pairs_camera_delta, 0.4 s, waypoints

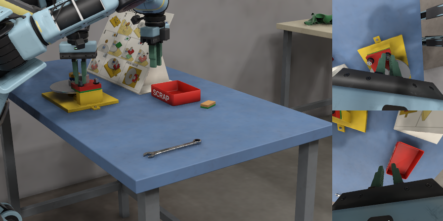R -33 -155 1774, 2 95 30, 46 -27 84, 22. L -272 -98 1745, 2 95 32, -100 2 -1, 12. Base. Camera 533, -2 -95 -31

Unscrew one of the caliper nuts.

R: position x=+0 y=+0 z=+0 | L: position x=+0 y=+0 z=-1 rotation rx=+0.6 ry=+25.1 rz=+8.1 grip=+15 | base forward=+0 left=+0 turn_left=+0.0
